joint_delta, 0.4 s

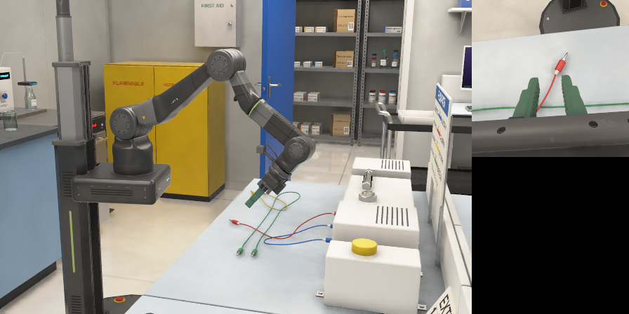R joints 20 67 57 -8 95 -8, 512 -266 86, -63 8 -77, 16 99 -3, 28. Torso joints 481. Base. Camera 637 -1873 598, -10 97 -22, 99 11 1

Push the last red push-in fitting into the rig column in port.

R545499502594499604500
